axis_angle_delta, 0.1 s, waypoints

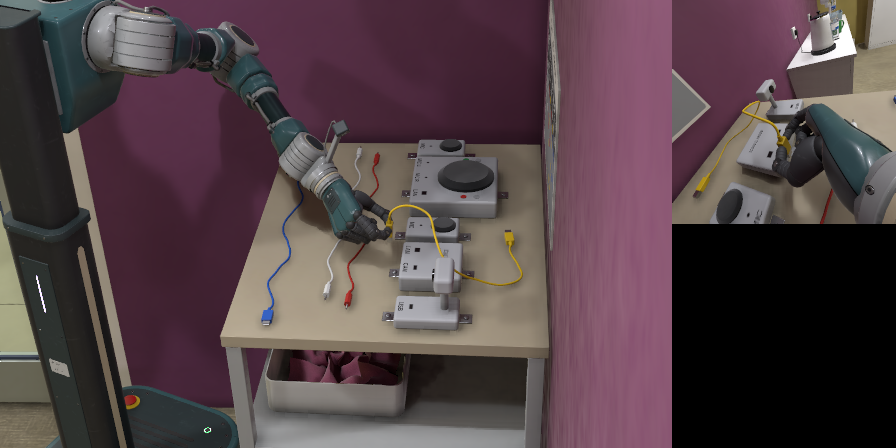R 171 -580 875, 31 -78 -55, -93 -37 1, 4, tips 19 33 107, 19 59 108, 7 45 63, -11 43 55, -22 42 50. Base. Camera -1329 -1370 1981, 72 44 -54, 48 -87 -6

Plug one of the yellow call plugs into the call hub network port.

position: -0.1 0.1 -0.1; rotation: 0.20 0.95 0.26 0.1; gripper: 0.0; thumb: 0.1 0.9 -0.5; index: 0.1 -0.9 -0.5; middle: 0.0 0.0 0.0; ring: 0.1 0.0 0.0; little: 0.1 0.0 0.0
base: 0.0 0.0 0.0
